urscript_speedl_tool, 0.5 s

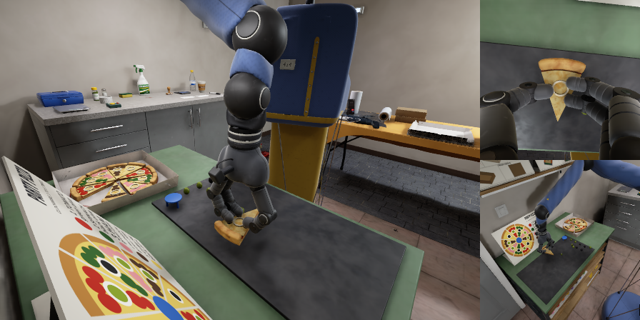R 6 318 389, -2 100 0, -75 -2 66, 17, tips 0 -22 159, 15 18 160, -15 18 160. Base. Camera 394, 1 41 91, 100 -2 0

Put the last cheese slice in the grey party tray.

speedl(in_tool([0.075, 0.258, 0.002, -0.01, 0.00, -0.29]), a=5)
rq_move(251)
set_thumb([0.000, 0.000, 0.000])
set_index([0.000, 0.000, 0.000])
set_middle([0.000, 0.000, 0.000])
set_base([0.000, 0.000, 0.002])
